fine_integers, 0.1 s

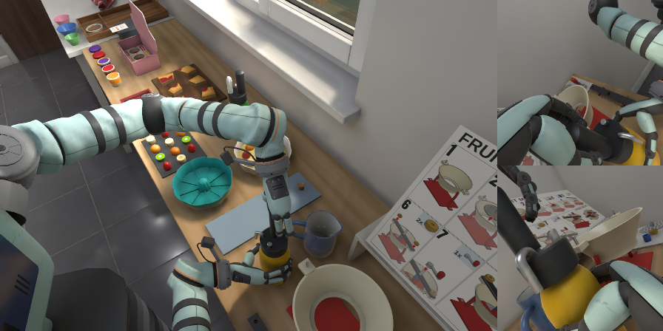R 486 126 896, 79 57 -24, 58 -81 0, 60, tips 13 4 104, 19 76 105, 3 78 105. L 492 134 1022, -1 1 -100, -12 99 1, 34, tips 13 -16 105, 18 -63 105, 3 -63 105. Base. Camera 407 -189 1594, 8 65 -76, 98 -21 -7
48567,12650,89587,-21118,-6790,-16437,5991,1271,435,10420,1883,7601,10517,313,7770,10502,49171,13400,102218,1860,-31307,-153,3445,1279,-1555,10457,1795,-6251,10518,326,-6269,10495,0,0,0

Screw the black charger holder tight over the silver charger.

48560,12642,89592,-21127,-6795,-16444,4534,1494,4607,9425,1790,4708,10203,344,6251,10343,49170,13296,102160,9121,-30021,-3,3524,1229,-1541,10465,1792,-6290,10515,328,-6336,10486,6,-6,-2
